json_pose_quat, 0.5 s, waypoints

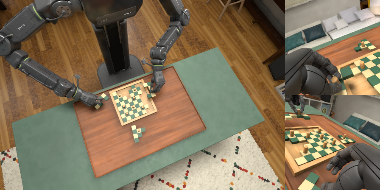R 367 -230 63, -10 43 -90, 87 48 14, 23, tips 12 22 105, 20 57 105, 5 57 105, -8 34 55, -17 33 50. L 440 67 87, 19 -41 -89, -98 -6 -18, 6, tips 12 -30 105, 21 -48 105, 6 -50 105, -8 -34 53, -18 -33 49. Base. Camera 742 -147 1008, -30 15 -94, 39 92 3
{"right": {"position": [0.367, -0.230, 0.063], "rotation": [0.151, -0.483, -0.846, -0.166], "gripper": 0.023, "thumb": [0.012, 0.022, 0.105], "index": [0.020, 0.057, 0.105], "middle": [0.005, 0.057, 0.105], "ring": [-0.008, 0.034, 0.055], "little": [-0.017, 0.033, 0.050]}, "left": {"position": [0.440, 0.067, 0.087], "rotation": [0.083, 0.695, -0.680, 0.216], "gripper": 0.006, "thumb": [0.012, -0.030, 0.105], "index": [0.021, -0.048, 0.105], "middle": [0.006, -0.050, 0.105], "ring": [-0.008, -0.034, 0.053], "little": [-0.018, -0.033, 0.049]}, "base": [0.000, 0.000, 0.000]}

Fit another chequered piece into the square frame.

{"right": {"position": [0.365, -0.250, 0.056], "rotation": [0.179, -0.395, -0.886, -0.167], "thumb": [0.012, 0.021, 0.105], "index": [0.020, 0.056, 0.105], "little": [-0.018, 0.033, 0.050]}, "left": {"position": [0.406, 0.031, 0.080], "rotation": [0.077, 0.713, -0.666, 0.208], "gripper": 0.000, "thumb": [0.013, -0.034, 0.104], "index": [0.020, -0.045, 0.105], "middle": [0.005, -0.048, 0.105], "ring": [-0.008, -0.034, 0.054]}}
